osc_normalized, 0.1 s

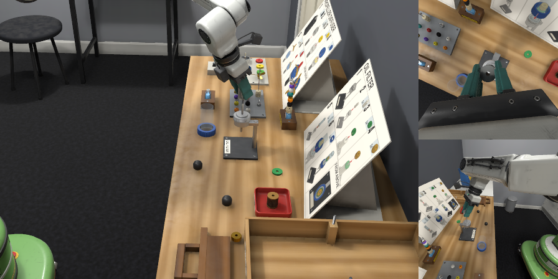R 876 -31 994, 40 18 -90, 42 -91 0, 27. Base. Camera 625 -1234 1652, 11 82 -56, 99 -12 1

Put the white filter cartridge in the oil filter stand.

[0.000, 0.000, -0.012, 0.000, 0.000, 0.000, 0.55, 0.000, 0.000, 0.000]
